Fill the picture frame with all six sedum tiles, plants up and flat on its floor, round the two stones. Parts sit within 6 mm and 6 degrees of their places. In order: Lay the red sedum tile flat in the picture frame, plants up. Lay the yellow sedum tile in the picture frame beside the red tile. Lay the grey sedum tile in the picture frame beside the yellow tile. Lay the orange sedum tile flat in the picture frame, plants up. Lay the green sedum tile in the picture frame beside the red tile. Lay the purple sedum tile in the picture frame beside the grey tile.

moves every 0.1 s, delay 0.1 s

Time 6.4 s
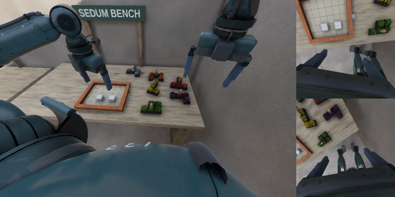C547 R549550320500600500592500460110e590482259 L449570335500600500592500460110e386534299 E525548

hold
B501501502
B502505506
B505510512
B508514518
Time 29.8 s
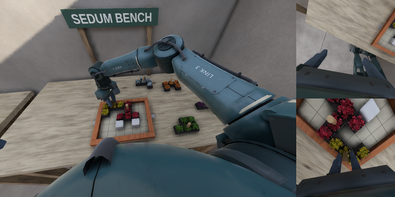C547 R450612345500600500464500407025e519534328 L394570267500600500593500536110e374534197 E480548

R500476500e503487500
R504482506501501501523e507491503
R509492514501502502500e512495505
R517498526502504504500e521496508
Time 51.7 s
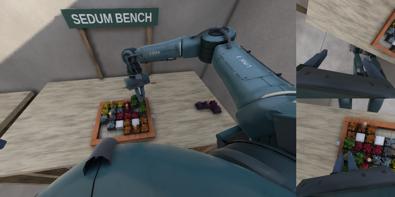C547 R494599340520593470416500445013e554531337 L394570267500600500593500536110e374534197 E480548

R501506501
R501502500
hold
R500500500
hold
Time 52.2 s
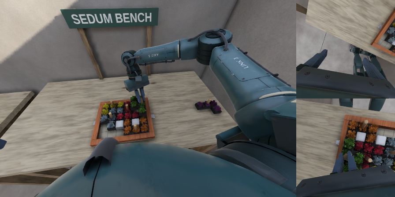C547 R494601340520593470416500445013e553532337 L394570267500600500593500536110e375534197 E480548

hold
R500501500
R499502500500499500500
R499505500
R500508499
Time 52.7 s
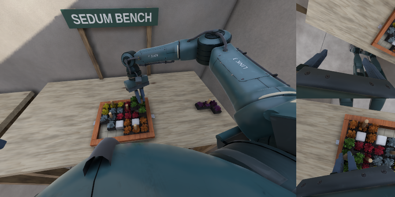C547 R494602340520593470417500444013e553532337 L394570267500600500593500536110e374534197 E480548

R500510499
R500511500
R500512500
R500513500
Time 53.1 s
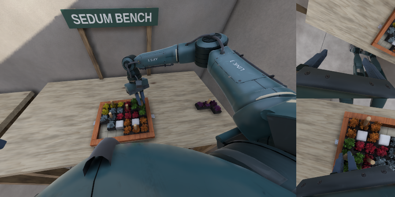C547 R494607340521593470417500444013e552535337 L394570267500600500593500536110e374534197 E480548

R500513500
R500510500
R500506500
hold
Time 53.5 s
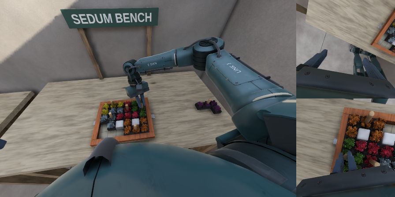C547 R494612340520593470417500444013e551538337 L394570267500600500593500536110e374534197 E480548

R500502500
hold
R500502500500499500512
hold
hold
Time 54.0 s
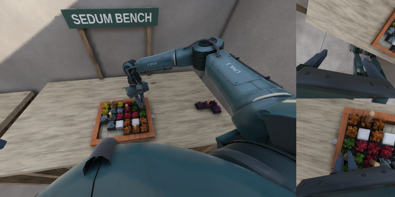C547 R494612340521593470417500444018e551538337 L394570267500600500593500536110e374534197 E480548

hold
R500498500
R500487500
R500475500
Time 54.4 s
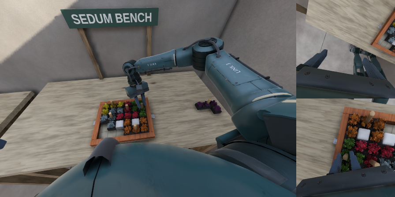C547 R494611340521593470417500444025e551538337 L394570267500600500593500536110e374534197 E480548

R500470500
R502472500500502501523
R512483501501506501500
R524495503502511501500
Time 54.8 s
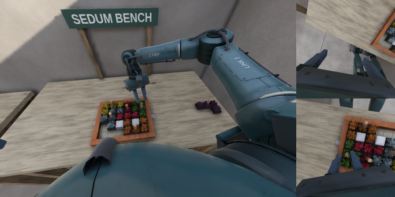C547 R495599340519594470416500446036e554532337 L394570267500600500593500536110e375534197 E480548

R540500504504518502500
R553501505505525502500e564491487
R560501506506528501500e567493480
R561500506506528501500
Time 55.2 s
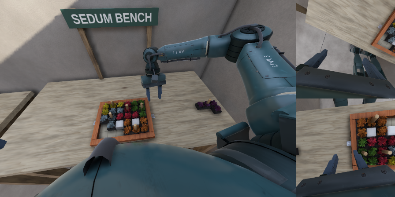C547 R514599343507596472403500474048e575529334 L394570267500600500593500536110e374534197 E480548

R561500507506528500500
R562500507506528499500
R562500508507528498500
R563500508507528498500
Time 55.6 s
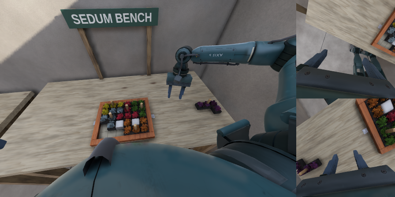C547 R541599346497598481402500517048e603530320 L394570267500600500593500536110e374534197 E480548

R563501507506528497500
R563502507505528496500
R564503508505527496500
R563506507505527495500
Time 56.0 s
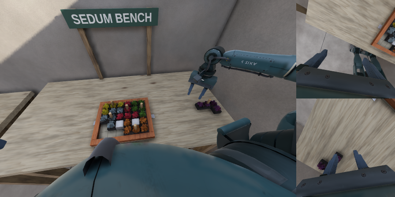C547 R569600350495600493418500557048e621536301 L394570267500600500593500536110e374534197 E480548

R556512505504524495500
R546517505503520496500
R529520503502513497500
R513520501501505498500
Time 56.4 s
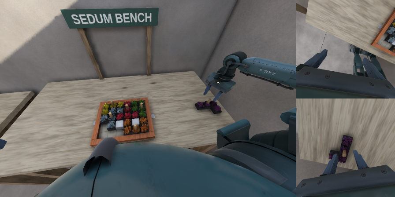C547 R592606353499600500442500582048e628541288 L394570267500600500593500536110e374534197 E480548

R504516501500501499500
R501511501
R500506500
R499503500
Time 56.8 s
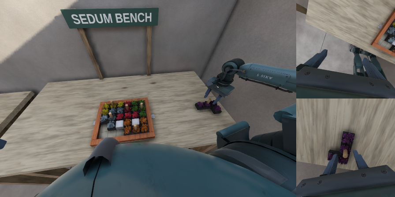C547 R594612353500600500444500583048e628541288 L394570267500600500593500536110e374534197 E480548

hold
hold
hold
R499503499500500500482
R499506499500501500460
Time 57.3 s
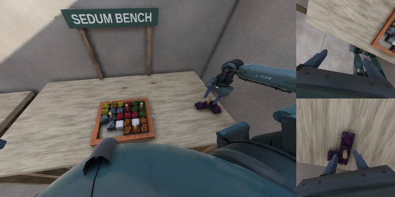C547 R594613353500600500444500583048e628541288 L394570267500600500593500536110e374534197 E480548

R499506499500500500460
R500504500500500500464
R500502500
hold
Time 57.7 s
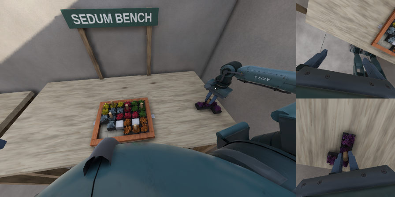C547 R593615353500600500445500583014e628541289 L394570267500600500593500536110e374534197 E480548

hold
R500491500
R499480499500499500500
R494468498500497500500
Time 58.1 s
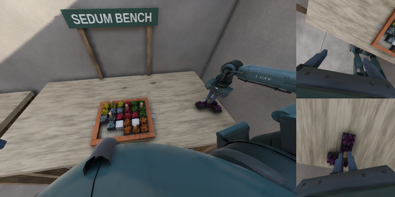C547 R593612353500600500445500583013e628541288 L394570267500600500593500536110e374534197 E480548

R487461497500492500500
R474460492500483500500
R460464486500474500500
R449476483500467500500
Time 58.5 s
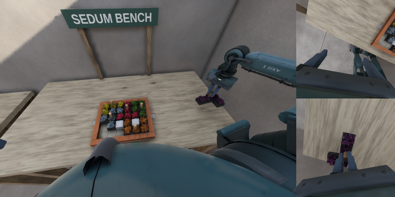C547 R585596349500600500430500571013e628540287 L394570267500600500593500536110e374534197 E480548

R444489482500464500500
R442497481499463500500e486488529 Le500501500
R442499480499463501500e482484532
R443499481500463501500e477482535
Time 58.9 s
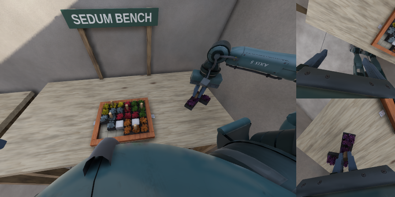C547 R560591341501600500403501523013e624537297 L394570267500600500593500536110e374534197 E480548

R442500481500462501500e470483539
R442500481500462501500e464482540
R442500480499463501500e457483540
R442500481500463501500e451484538
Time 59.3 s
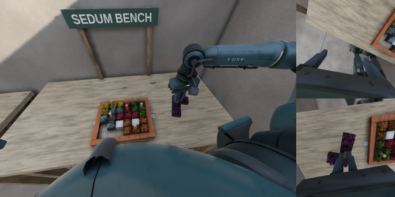C547 R535591332500600500406501465013e611529314 L394570267500600500593500536110e374534197 E480548

R442500481500463501500
R441500481500463501500
R441500481500463501500
R441500481500462501500
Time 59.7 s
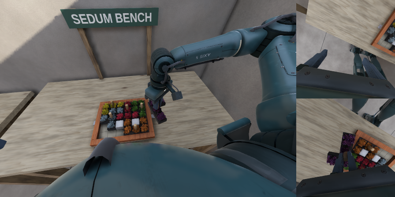C547 R510591322500600500440501420013e587523329 L394570267500600500593500536110e374534197 E480548

R441500481500462501500e435497514
R441500481500463501500e436498508
R441499482500463501500e438502503
R442499482500463501500e439506498
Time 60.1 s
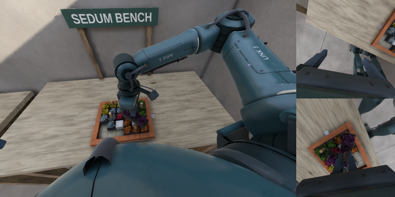C547 R485591313501600500494500400013e558522335 L394570267500600500593500536110e374534198 E480548

R443500482500464501500e442506493
R449501484500468501500
R458502487500474501500
R473506493500483501500
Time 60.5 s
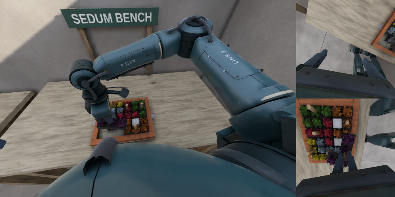C547 R462591305501600500545500411013e533524332 L394570267500600500593500536110e375534198 E480548

R487512498500492501500
R495515500
R499517500
R500514501
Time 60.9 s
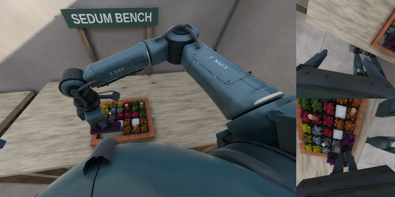C547 R456597303500600500555500416013e525528330 L394570267500600500593500536110e374534197 E480548

R500510501
R500506500
R500503500
hold
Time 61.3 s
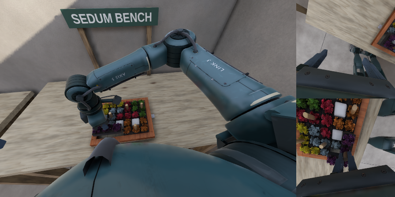C547 R456601303500600500555500416013e525531330 L394570267500600500593500536110e374534197 E480548

hold
hold
R501502501500499500500
R502506501
R502509500
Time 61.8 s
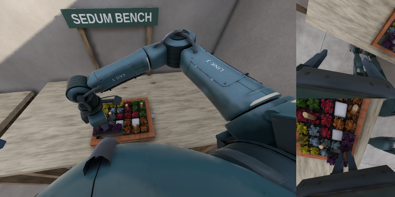C547 R457602304500600500555500417013e525531330 L394570267500600500593500536110e374534198 E480548

R501509500
R500510500
R500511500
R500512500
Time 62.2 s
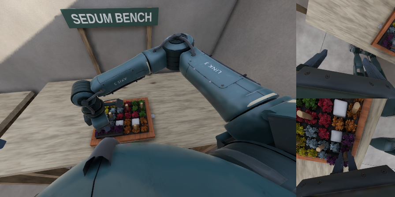C547 R457607304500600500555500417013e525533330 L394570267500600500593500536110e374534198 E480548

R500512500
R500512500
R500511499
R500506499
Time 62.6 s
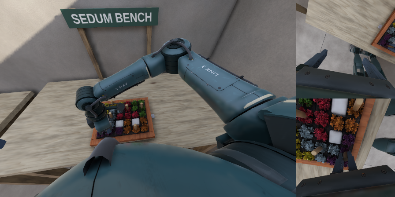C547 R457612304500600500555500417013e524537330 L394570267500600500593500536110e374534198 E480548

R500502500500499500500
hold
hold
R500502500500500500512
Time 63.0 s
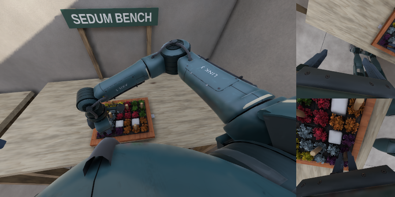C547 R457613304500600500556500417013e524537330 L394570267500600500593500536110e374534198 E480548

hold
R500502500
hold
R500498500
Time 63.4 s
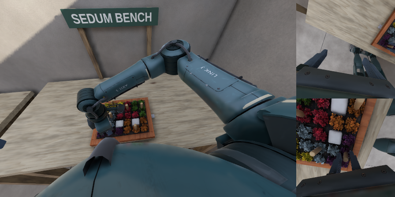C547 R457613304500600500556500417025e524537330 L394570267500600500593500536110e374534198 E480548

R501491500
R504482501
R514470505
R524461509500500500535
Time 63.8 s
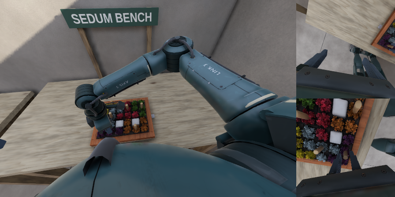C547 R458608304500600500556500417025e525535331 L394570267500600500593500536110e375534198 E480548

R536459513
R545463515
R549475516e553483505
R550487516e553490502
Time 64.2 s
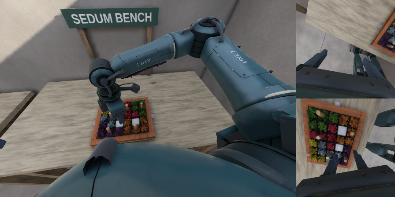C547 R475591310499600501556501417051e542525335 L394570267500600500593500536110e374534198 E480548

R549495517e553497499
R549500517e555502496
R550501516e554503491
R549500516
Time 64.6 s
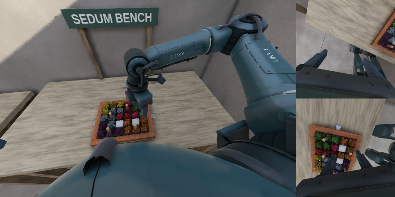C547 R497589318499600500556501417060e567523335 L394570267500600500593500536110e374534197 E480548

R546500515
R543500514
R532500511
R519500507
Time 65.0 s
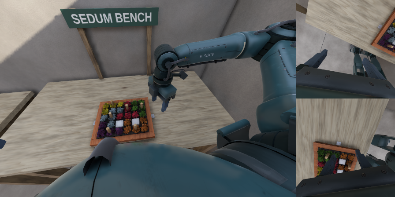C547 R517589325499600500556500417060e590526328 L394570267500600500593500536110e374534197 E480548

R508500503
hold
hold
hold
